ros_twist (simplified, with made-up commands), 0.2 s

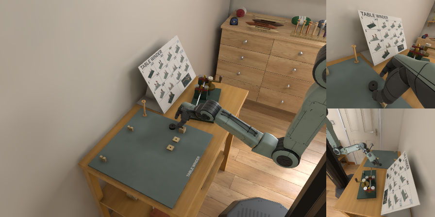R 597 -142 54, 47 16 -87, 35 -94 2, 31, tips 19 21 149, 20 91 150, 8 53 89, -13 48 80. Base. Camera 332 761 976, 26 -70 -66, -94 -34 -2

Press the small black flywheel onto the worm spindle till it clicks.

twist: {linear: {x: 0.055, y: 0.018, z: -0.072}, angular: {x: 0.00, y: 0.00, z: 0.00}}
gripper: {position: 0.031}
thumb: {thumb_x: 0.000, thumb_y: 0.000, thumb_z: 0.000}
index: {index_x: 0.000, index_y: 0.000, index_z: 0.000}
middle: {middle_x: 0.000, middle_y: 0.000, middle_z: 0.000}
ring: {ring_x: 0.000, ring_y: 0.000, ring_z: 0.000}
cmd_vel: {linear: {x: 0.000, y: 0.000}, angular: {z: 0.00}}
